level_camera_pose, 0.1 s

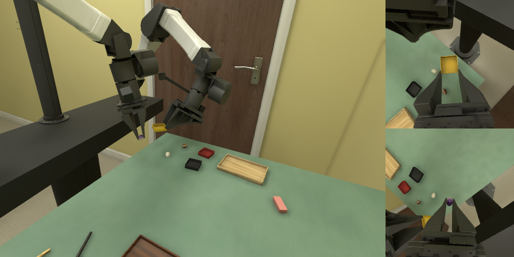R -129 241 477, 24 97 -4, -94 22 -24, 14. L -72 250 587, -45 86 -25, -39 6 92, 39. Camera 334, 3 41 91, 100 -6 0
R468560369524597496406522476014 L482563397455586475461506592039

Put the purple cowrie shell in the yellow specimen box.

R464558376527596496407525474013 L481562391454586477463506593035
